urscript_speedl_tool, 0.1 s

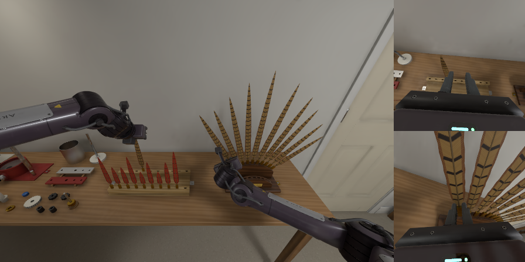R 159 499 532, 28 43 86, 85 -53 0, 11. L -246 352 521, 0 71 71, 100 0 0, 28. Base. Head 0 31. Camera 651, 0 53 85, 100 0 0

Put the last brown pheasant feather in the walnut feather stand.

speedl(in_tool([-0.017, -0.005, 0.039, 0.00, 0.00, 0.00]), a=5) # right
rq_move(239) # right
speedl(in_tool([0.004, -0.141, 0.046, 0.00, 0.00, 0.00]), a=5) # left
rq_move(190) # left
set_base([0.000, 0.000, 0.00])
set_head([0.00, 0.00])
